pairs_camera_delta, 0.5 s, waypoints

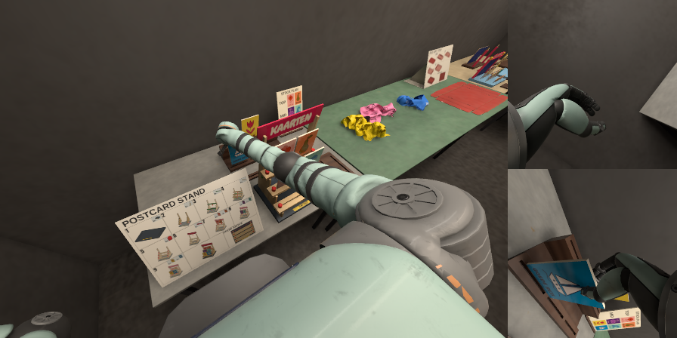R -81 -126 840, 43 36 83, -49 -67 55, 4, tips 13 30 105, 20 46 105, 5 46 106. L -571 139 268, -13 17 98, 21 97 -14, 20, tips 12 -23 105, 20 -56 106, 5 -56 106. Base. Head -30 50. Camera 739, 1 -64 -77

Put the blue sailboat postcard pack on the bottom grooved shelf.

R: position x=+9 y=-91 z=-161 rotation rx=+4.0 ry=+6.2 rz=-6.3 grip=-3 thumb thumb_x=+0 thumb_y=+3 thumb_z=-1 index index_x=+0 index_y=-1 index_z=+0 middle middle_x=+0 middle_y=-1 middle_z=+0 | L: position x=+0 y=+0 z=+0 grip=-1 thumb thumb_x=+0 thumb_y=+0 thumb_z=+0 index index_x=+0 index_y=-1 index_z=+0 | base forward=+0 left=+0 turn_left=+0.0
